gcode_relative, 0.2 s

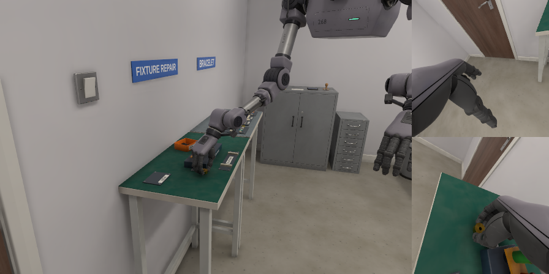R 548 -220 22, 0 0 -100, 100 8 0, 20, tips 15 30 124, 22 65 125, 5 66 125, -11 40 62, -27 38 57. L 381 348 206, 0 0 -100, -100 0 0, 96, tips 15 12 123, 26 -105 124, 5 -106 125, -16 -106 122, -40 -102 103. Base. Camera 1158 557 476, -59 -75 -30, -79 62 1

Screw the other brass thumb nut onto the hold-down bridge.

T1 G91 G1 X-0.7 Y-3.4 Z23.2 A0.0 B0.0 C3.5 S5.0
T1 M100 (ring) 0.0 0.0 -1.6
T1 M100 (little) -0.1 0.0 -1.6
